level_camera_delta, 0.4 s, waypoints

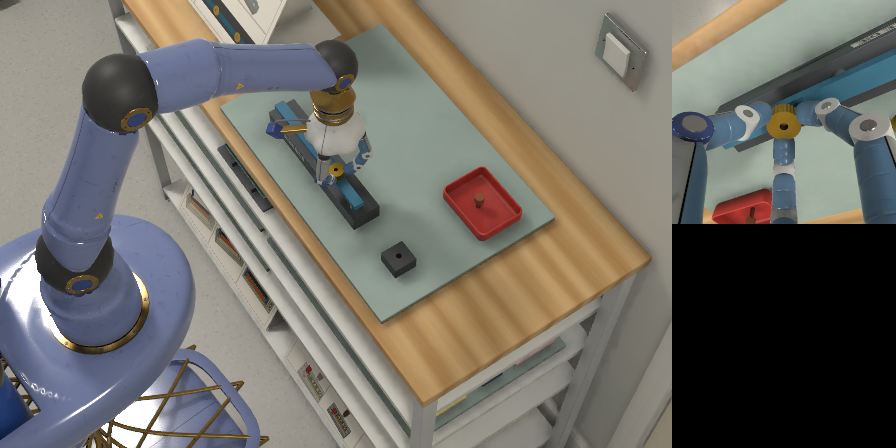R -38 1472 1006, 0 100 -1, 42 1 91, 21, tips 0 -19 146, 16 9 146, -16 9 146. Base. Camera 2412, -2 85 52, 100 3 0

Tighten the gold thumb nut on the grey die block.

R500499500499601498485t500509497i487493493m511494494 B500500500
